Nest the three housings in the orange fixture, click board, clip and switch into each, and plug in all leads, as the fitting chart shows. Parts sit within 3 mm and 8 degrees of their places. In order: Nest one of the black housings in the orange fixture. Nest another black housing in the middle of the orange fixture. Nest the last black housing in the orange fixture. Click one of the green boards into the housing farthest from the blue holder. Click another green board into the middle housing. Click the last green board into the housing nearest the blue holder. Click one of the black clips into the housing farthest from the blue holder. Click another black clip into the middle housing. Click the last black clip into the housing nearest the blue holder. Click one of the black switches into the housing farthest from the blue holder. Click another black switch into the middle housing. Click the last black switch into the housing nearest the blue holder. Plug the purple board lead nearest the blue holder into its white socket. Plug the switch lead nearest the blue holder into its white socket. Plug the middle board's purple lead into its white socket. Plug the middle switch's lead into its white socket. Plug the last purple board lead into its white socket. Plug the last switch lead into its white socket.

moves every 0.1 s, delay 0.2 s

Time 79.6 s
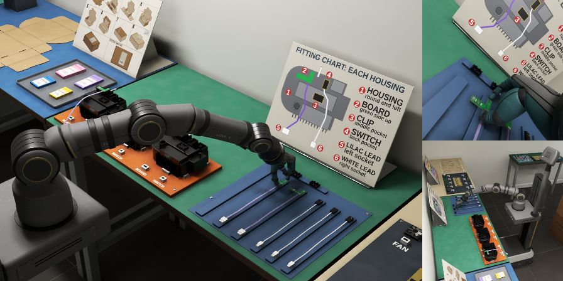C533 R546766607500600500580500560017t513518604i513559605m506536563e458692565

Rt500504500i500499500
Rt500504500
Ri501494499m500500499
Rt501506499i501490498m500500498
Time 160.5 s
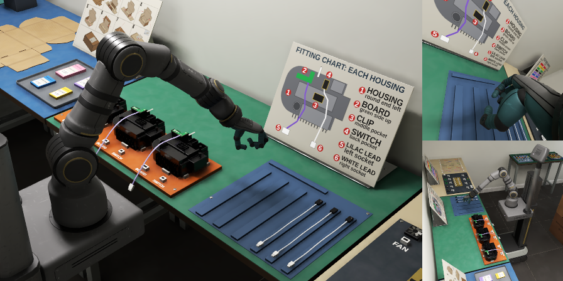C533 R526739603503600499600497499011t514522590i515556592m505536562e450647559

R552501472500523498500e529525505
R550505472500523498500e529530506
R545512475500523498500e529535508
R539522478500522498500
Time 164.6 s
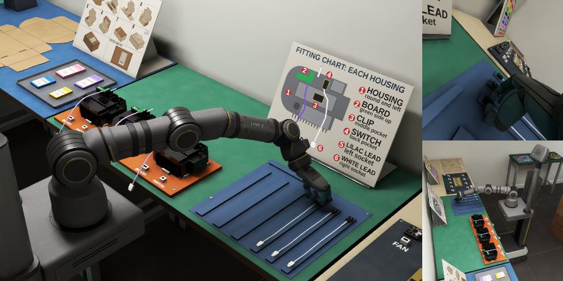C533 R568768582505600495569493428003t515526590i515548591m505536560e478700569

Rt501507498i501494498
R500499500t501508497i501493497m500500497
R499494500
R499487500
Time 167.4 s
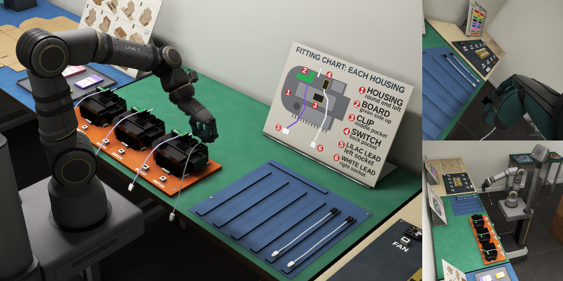C533 R491709571506600495569492428003t515527591i515548592m505537553e411637544

R465500538500500501500
R469500535
R472500532t500508496m500501499
R474500529
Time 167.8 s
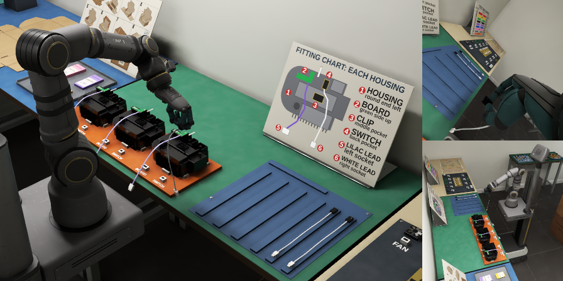C533 R476709586506600495569492428003t515527591i515548592m505537553e411637545

R482500519
R492500509
hold
hold
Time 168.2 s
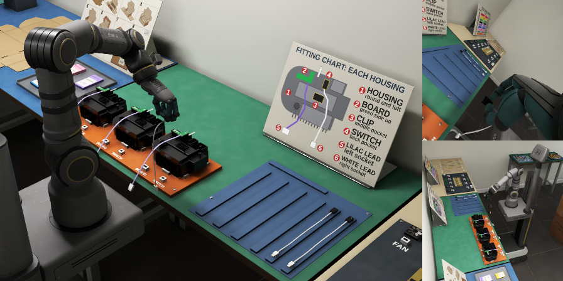C533 R468709595505600495569492428004t514527591i515548592m505538552e414637547

hold
hold
R502500500
hold
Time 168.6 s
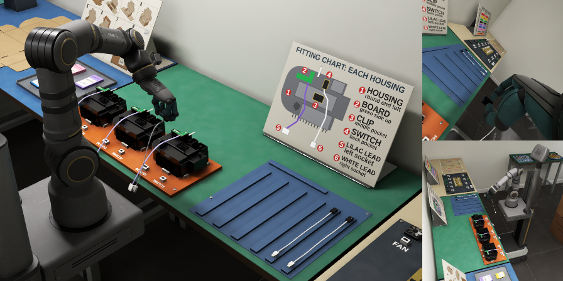C533 R468709595505600495569493428004t514527591i515548592m505538552e415637547

R502500500
hold
hold
hold
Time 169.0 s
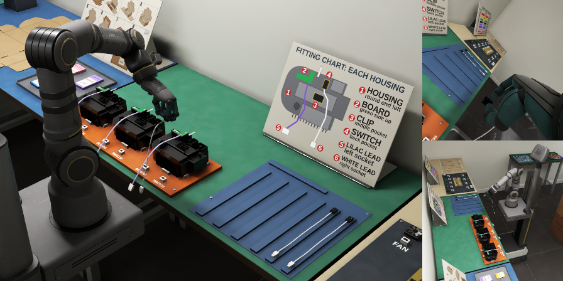C533 R468709595505600495569493428004t514527591i515548592m505538552e415637548

hold
hold
R502500499 B500501500
hold
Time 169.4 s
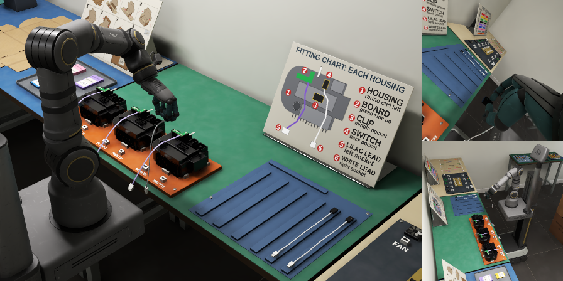C533 R468709595505600495569493428004t514527591i515548592m505538552e415637548

R503500498 B500502500
R504500498 B500503500
R504500497 B500504500
R504500497 B499505500
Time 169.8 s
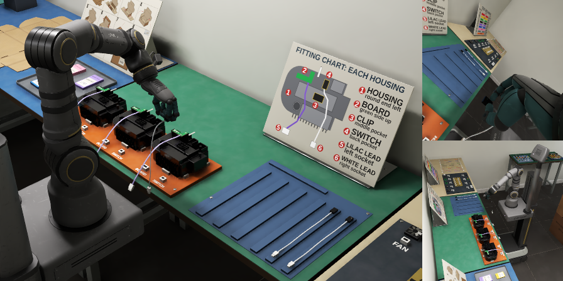C533 R468709595505600495569493428004t514527591i515548592m505538552e415637548

R505499496 B499506500
R506499495 B499506500
R507500495 B500507500
R508500494 B500507500
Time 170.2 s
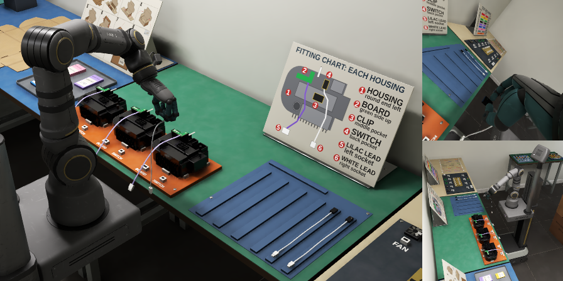C533 R468709595505600495569493428004t514527591i515548592m505538552e413637549

R508500494 B499508500
R508500494 B499509500
R509500493 B499510500
R509500493 B499510500
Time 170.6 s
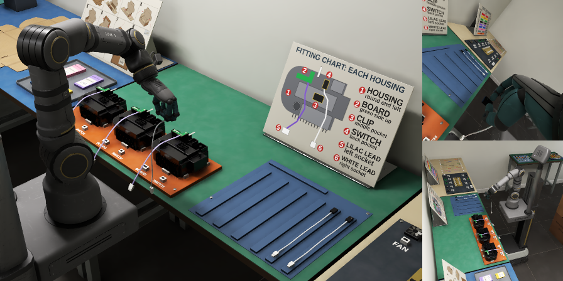C533 R468709595505600495569493428004t514527591i515548592m505538552e410637550

R510500492 B499511500
R510499491 B499511500
R511500491 B499512500
R512500490 B499513500
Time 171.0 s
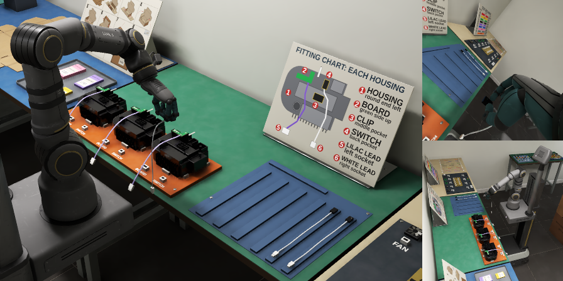C533 R468709595505600495569493428004t514527591i515548592m505538552e406637552

R512500490 B499514500
R512499490 B499514500
R513499490 B499514500
R514500489 B499514500
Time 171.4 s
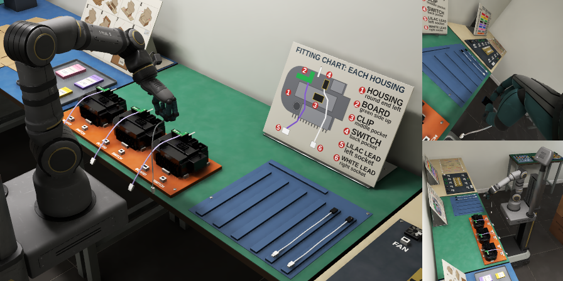C533 R468709595505600495569493428004t514527591i515548592m505538552e402637555

R514500489 B499515500
R514500488 B499516500
R514500488 B499516500
R515500488 B498516500
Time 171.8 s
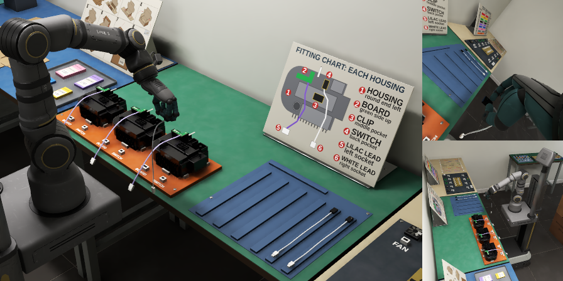C533 R468709595505600495569493428004t514527591i515548592m505538552e398637559

R515500487 B498517500
R515499487 B498517500
R515500487 B499518500
R517500487 B499518500
